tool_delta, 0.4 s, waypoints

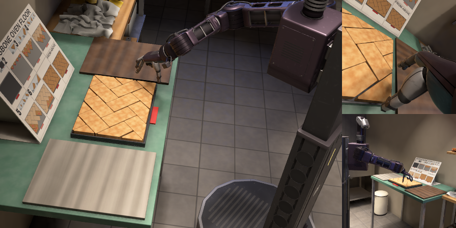R -1 999 1366, -8 100 4, -87 -9 48, 78, tips 13 -6 104, 19 83 106, 6 86 105, -8 34 55, -18 33 49. Base. Camera 1876, 5 65 76, 100 -8 0

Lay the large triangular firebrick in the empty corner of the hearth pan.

R531468406510502458502t500496499i500506498m500504501r500500500l501500501 B500500500
